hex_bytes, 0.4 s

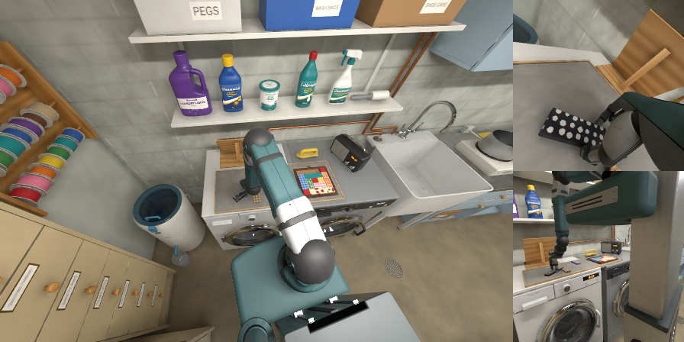R -74 932 551, -3 100 -1, -34 0 94, 25, tips 16 19 124, 15 73 125, 6 44 66. Base. Camera 958, 0 79 61, 100 0 0

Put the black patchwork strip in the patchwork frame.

7ED7FE619800800800E3C800800800800800800800800800800800800
